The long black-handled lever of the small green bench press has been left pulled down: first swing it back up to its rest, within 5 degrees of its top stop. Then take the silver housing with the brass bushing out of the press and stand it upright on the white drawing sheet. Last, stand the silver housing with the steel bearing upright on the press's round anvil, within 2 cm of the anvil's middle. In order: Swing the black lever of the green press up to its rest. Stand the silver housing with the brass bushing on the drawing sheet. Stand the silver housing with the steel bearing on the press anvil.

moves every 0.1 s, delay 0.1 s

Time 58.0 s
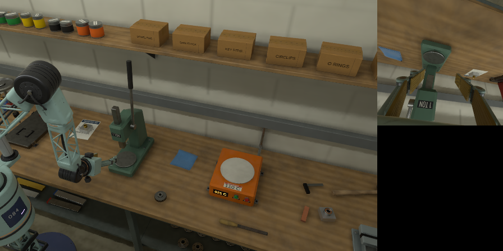C540 R379799535515557580402500519105e368633466

B562499501
B565499501
B567499500
B568499500
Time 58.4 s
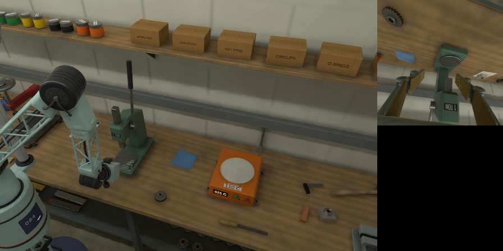C540 R405799526515557581402500518105e395632458

B568500500
B569499500
B569498500
B568499500
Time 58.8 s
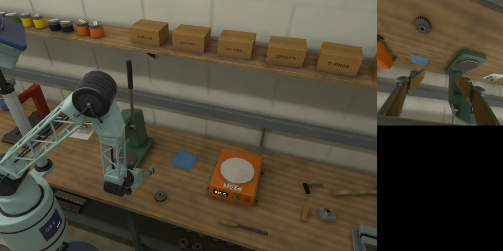C540 R438799515515557581402500518105e431633445

B568500500
B567499500
B566499500
B564500500
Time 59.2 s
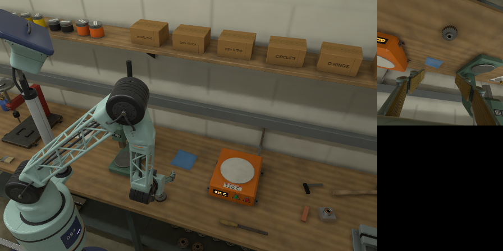C540 R463799506515557581402500518105e452633438

B561499500
B558499500
B556499500
B553499501
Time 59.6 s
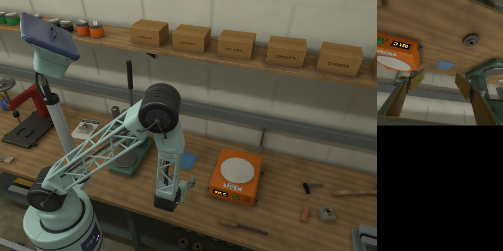C540 R488799497515557581402500518105e478633429

B549500500
B545499500
B541499500
B536500500
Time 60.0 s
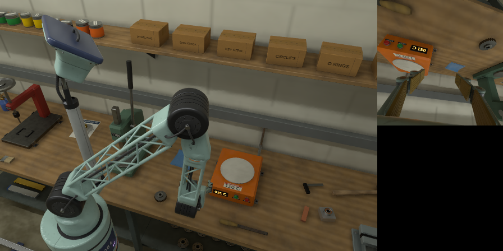C540 R509799490515557581402500518105e499633422

B532500500
B527499500
B522499500
B517500500
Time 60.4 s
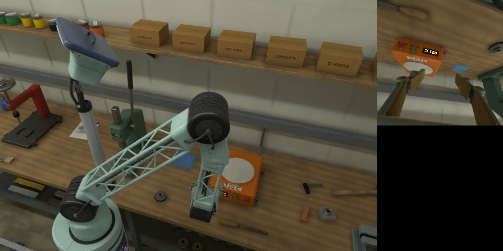C540 R524799485515557581402500518105e514633416

B512500500
B507500500
hold
hold
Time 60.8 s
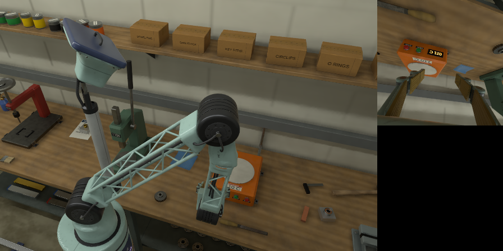C540 R528799484515557581402500518105e518633415

hold
hold
R508501500500503500500
R517501499500506500500
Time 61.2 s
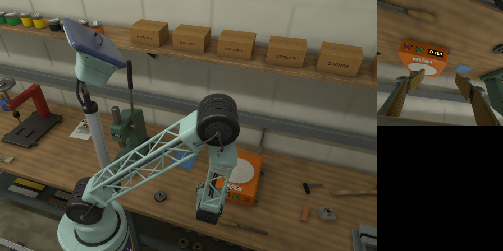C540 R528799484516557580402500519105e518633416

R529502498500509500500
R539502498500513499500
R547502498500516499500
R550502498500518499500
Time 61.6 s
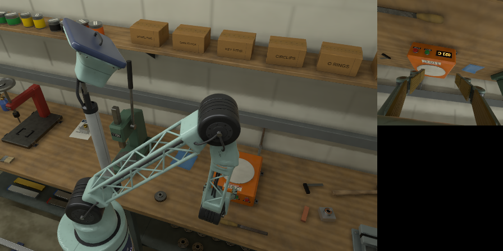C540 R540800483525557578405500531105e519634417

R552502497500518498500
R553502497500519498500
R553502497500520498500
R552502497499520498500
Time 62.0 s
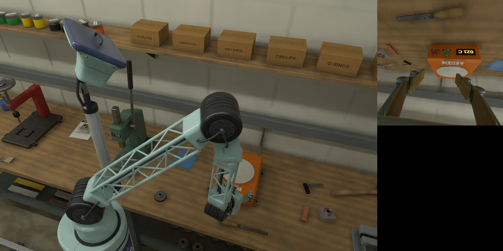C540 R563801482543557570415499553105e520635422

R553503497499520498500
R552503497499520498500
R552502497499520498500
R552501497499520498500
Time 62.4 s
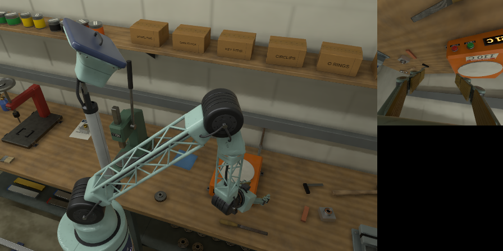C540 R589803480562556555435499576105e523639434

R552502497498520498500
R552503497498520498500
R551503498499520499500
R551502497499520499500
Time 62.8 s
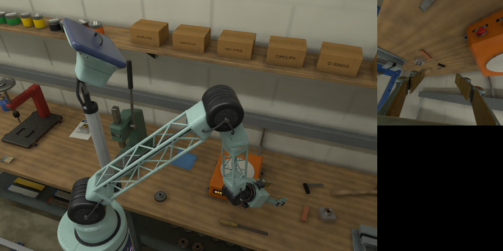C540 R609804479573555539453499588105e524641442

R551502497498520498500
R551503496498520498500
R550507496498519498500
R549511497498517499500
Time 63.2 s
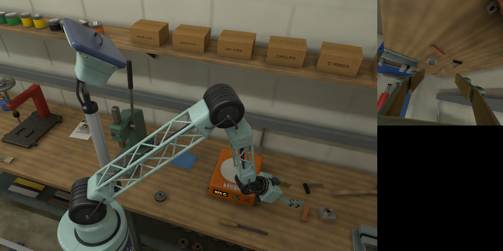C540 R632806477581555519478499598105e526647452

R546518499499514499500
R544524500499512499500
R540531500499510498500
R535535500499507498500
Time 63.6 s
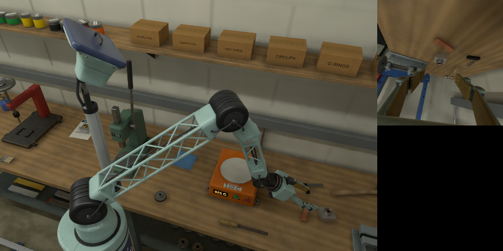C540 R653813476583556502498499600105e533660460

R528535500
R522531499500501499500
R514524499
R509516500500500499500
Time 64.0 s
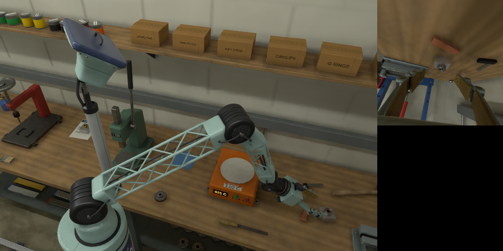C540 R666828476583555496504500600105e541678463

R504507501
hold
hold
R500500500
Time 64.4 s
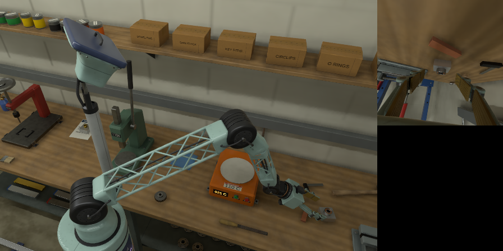C540 R668833476584555496505500600105e543683464

R501501500
R505504500
R510509501
R516515501
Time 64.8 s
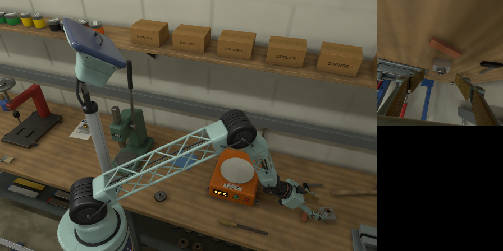C540 R669833476584555496504500600105e543684463

R518518501
R519517502
R518515502500500499500
R515512500
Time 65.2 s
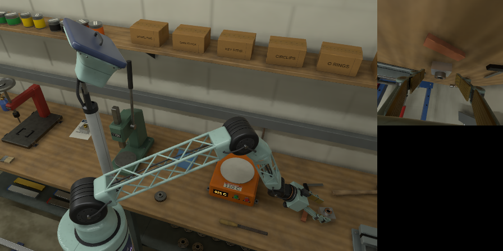C540 R678841476584555496505500600105e547696464

R513509499
R511506499
R508506500
R505504500
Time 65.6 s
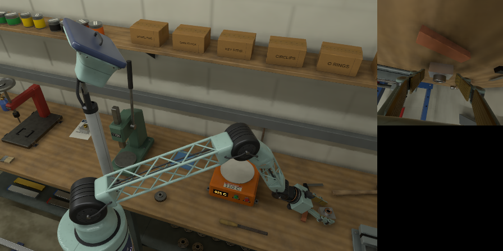C540 R683845476584554496505500600105e549700463

hold
hold
R499500500500500500460
R500500500500500500460
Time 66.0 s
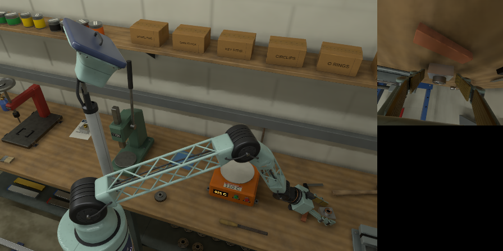C540 R684846476584554496505500600105e549702463

R500500500500500500460
hold
R500500500500500500460
R500500500500500500460
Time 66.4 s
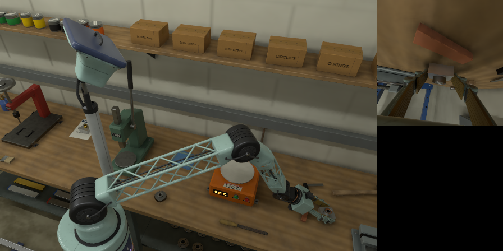C540 R684846476584554496505500600075e549702463

R500500500500500500460
R500500500500500500490
R500498500500500500490
R500491500500500500490
R500481500
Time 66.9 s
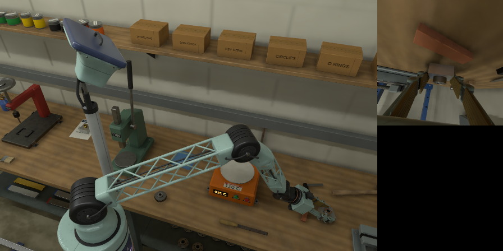C540 R684845476584554496505500600069e549701463

R497471500
R494467500
R492472500
R491482500
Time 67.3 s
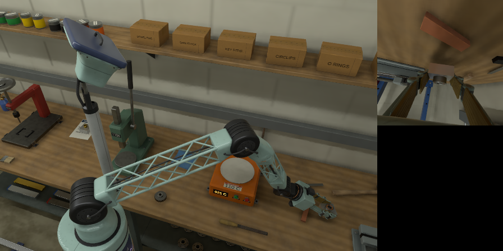C540 R683835476584554496505500600069e547692462

R495492500
R498497500
hold
hold
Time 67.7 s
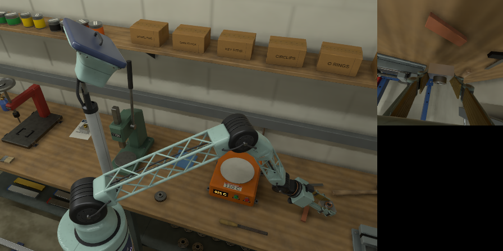C540 R680831476584554496505500600069e545687462

hold
hold
R499492500
R498484501
R495474501
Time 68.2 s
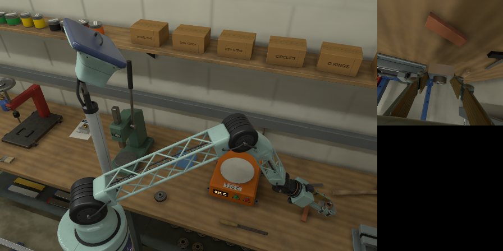C540 R680830476584554496505500600069e545686462

R494467500
R494459500
R493456500
R493459500
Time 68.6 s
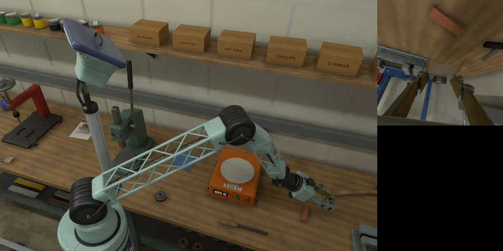C540 R678816477584554496505500600069e540675462

R495465500
R497475501
R497484501
R499491500
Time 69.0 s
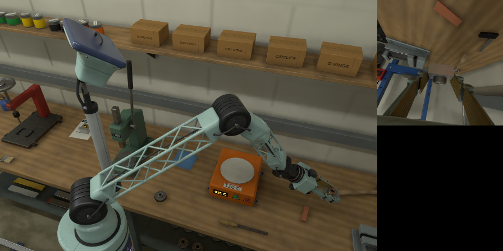C540 R676800477584555496505500600069e533661460

hold
hold
hold
B499500500
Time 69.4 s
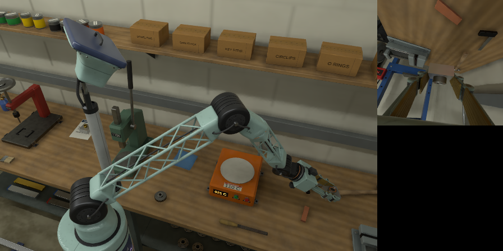C540 R676799477584554496505500600069e533661460

B493500500
B482500500
B470501500
R498497501 B459501500
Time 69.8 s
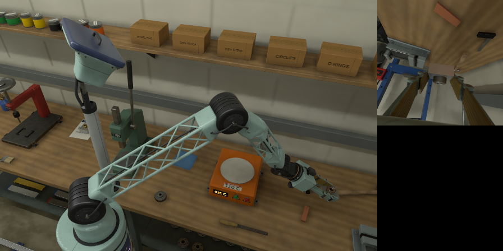C540 R673800477584555496505500600069e530661461

B450500500
B444501500
B442501500
B443500500
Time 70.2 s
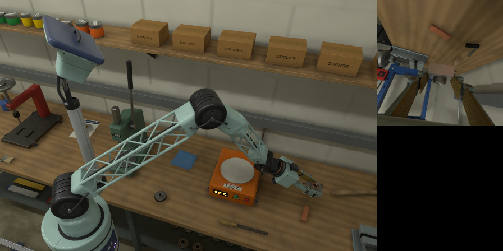C540 R652799485584554496505500600069e510661468

B446501500
B451501500
B460500500
B471501500
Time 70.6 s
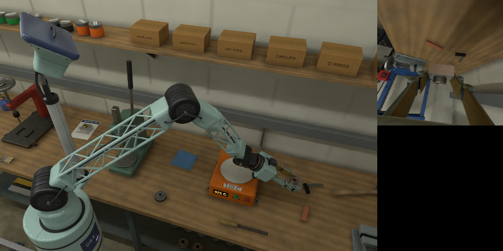C540 R629799493584554496505500600069e487661476

B483501500
hold
hold
hold
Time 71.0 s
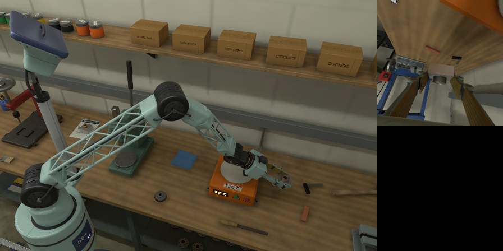C540 R621799495584554495505500600069e479661479

hold
hold
hold
hold
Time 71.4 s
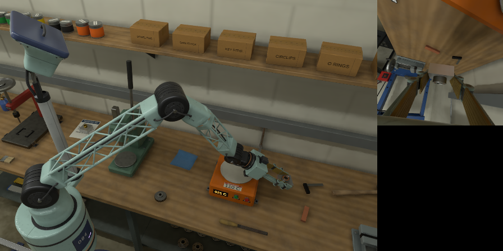C540 R622799495584554496505500600069e479661479

hold
R493499500500498500500
R486499501500496500500
R476499501500493500500
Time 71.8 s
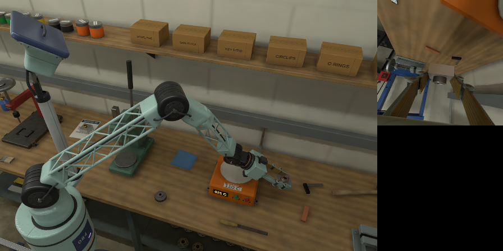C540 R620799495584554497503500600069e479660479

R467500502500490500500
R459499502500487500500
R453500502500485501500
R449501503501484502500
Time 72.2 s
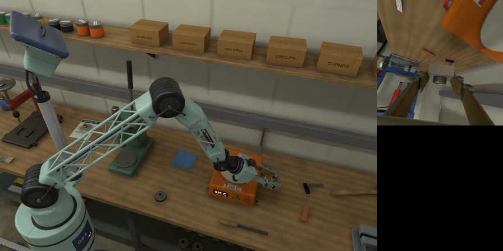C540 R604799497584553510487501599069e476653475

R446501504501483502500
R445501504500482502500
R445501504500481502500
R445501503501481502500
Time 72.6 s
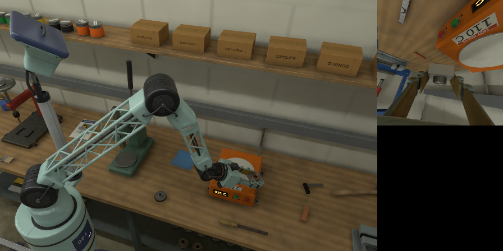C540 R580800498579554530464502593069e472645466

R445501503501481502500
R445500504501481501500
R445500504501481501500
R444501503501481501500
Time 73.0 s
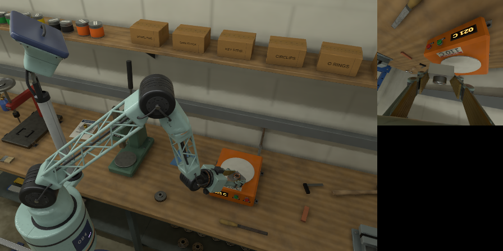C540 R556800500569554548441502581069e469640457

R444502503501481501500
R445502505501481502500
R445503506501481502500
R445504507500481501500
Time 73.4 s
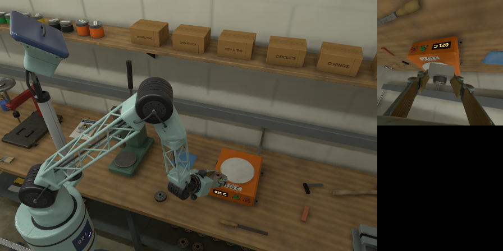C540 R531801502554555564423502563069e468638448

R445504509500481501500
R445505511501481502500
R445505512501481502500
R447506513501481501500
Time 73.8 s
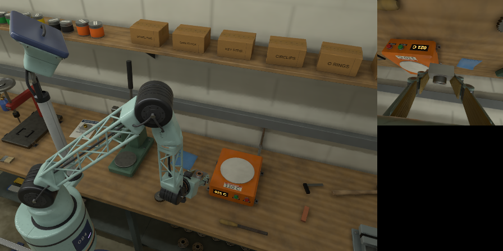C540 R507803506535556575409501541069e469638443

R446506514500482501500
R446506515500482501500
R447506516501482501500
R447508517501482501500
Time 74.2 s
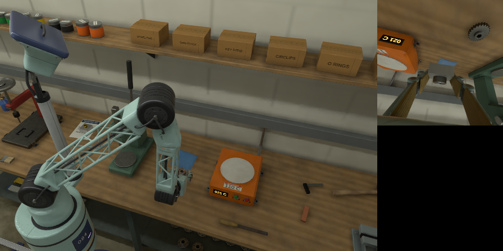C540 R483806513515556582401501517069e470640443

R448508518501482501500
R448508520501482501500
R449509520501482501500
R450511522500483501500
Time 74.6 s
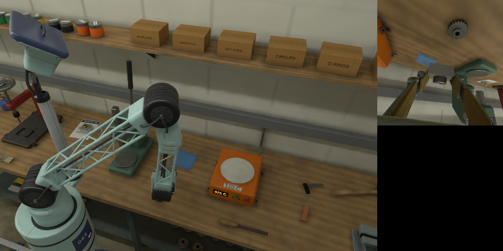C540 R460810521494555583400501492069e473645450

R450511523500483501500
R451511525500484501500
R452512525500484501500
R453512526500484501500
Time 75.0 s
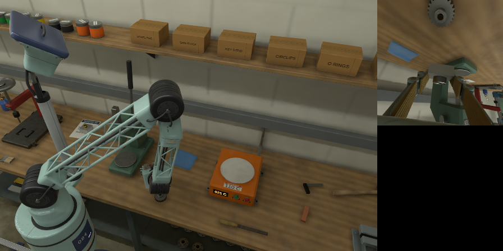C540 R439815532473555579405500468069e476650465

R453512527500484500500
R455511529500486500500
R457510532500489500500
R461509531500492500500
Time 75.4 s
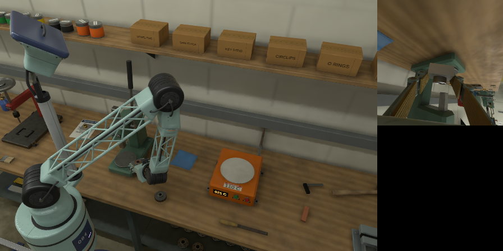C540 R418820544456555571415500448069e474657488

R465509531501494500500
R469507532
R472507533501498500500
R475507530
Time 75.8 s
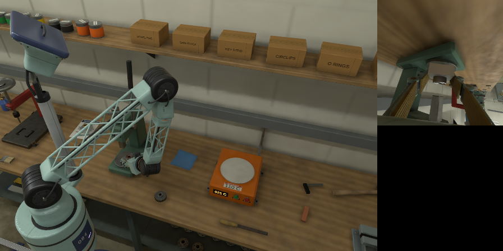C540 R403824559451555568419500441069e466661511

R480506526
R487506518
R493508510
R498509505
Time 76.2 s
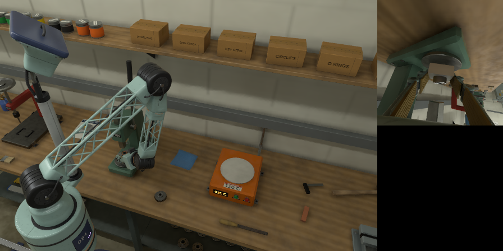C540 R395827569450555567420500441069e458665527

R499508503
R499505501
R499502500499501500536
hold
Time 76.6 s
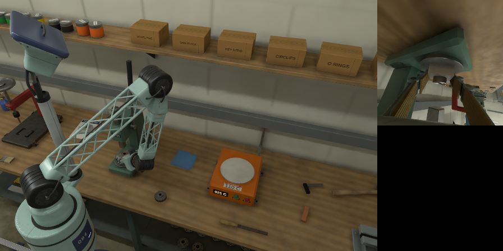C540 R395830570451554568419500441069e459669530

hold
R500501500500499500500
hold
hold
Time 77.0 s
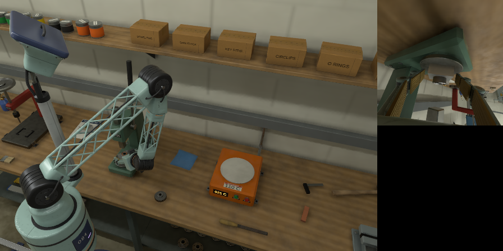C540 R395830570450554568419500441105e459670530

hold
hold
R504497494
R509495488
R516491480
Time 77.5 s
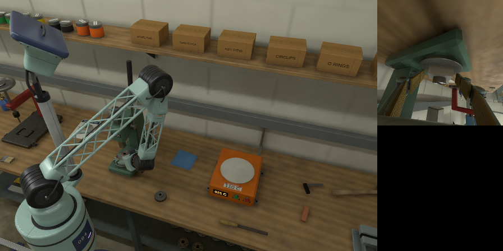C540 R396830568450555568419500441105e459669529

R520487474500500500540
R524483467500500500540
R526481465500500500540
R526478465500499501540
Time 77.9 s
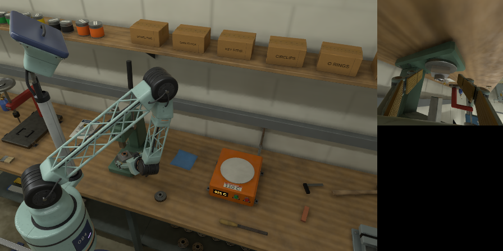C540 R407822554452554569419501442132e468660507

R525476465499499501540
R525476466499499500529
R524476467
R522479470
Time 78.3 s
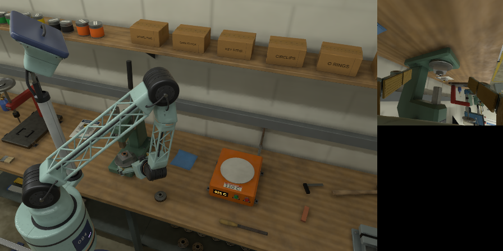C540 R416813540452555568419501442176e469651489

R519483475
R514488482
R508492488
R504496495
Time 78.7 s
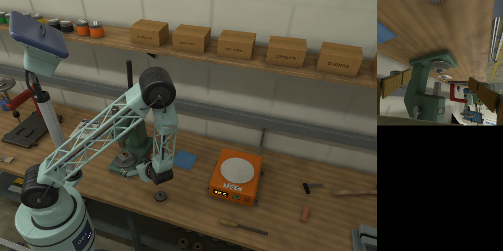C540 R424806530451555568419500442176e467641473

hold
hold
hold
hold
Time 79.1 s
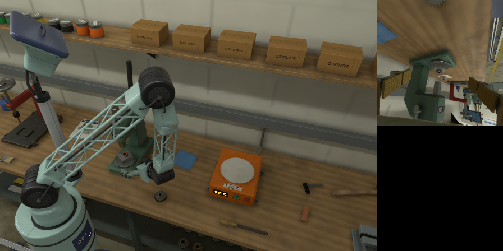C540 R424805529451555568419500441176e467641472

hold
hold
hold
hold
